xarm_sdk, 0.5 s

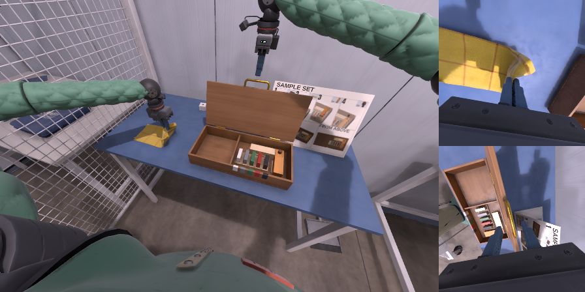R 773 -13 357, 0 0 -100, 99 -11 0, 40. L 660 408 79, 0 -9 -100, -9 -99 9, 3. Base. Head 12 48. Camera 141 19 589, 65 13 -74, 20 -98 0
right.set_servo_cartesian([773.3, -13.4, 357.4, 179.9, 0.3, 83.5])
right.set_gripper_position(308)
left.set_servo_cartesian([660.0, 408.4, 79.3, 175.0, -0.2, -5.1])
left.set_gripper_position(24)
base.move(0.0, 0.0, 0.0)
head.move(11.6, 47.6)

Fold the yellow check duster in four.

right.set_servo_cartesian([773.4, -13.1, 357.2, 179.9, 0.3, 83.5])
left.set_servo_cartesian([668.6, 498.7, 90.4, 162.1, 0.2, -5.3])
left.set_gripper_position(3)
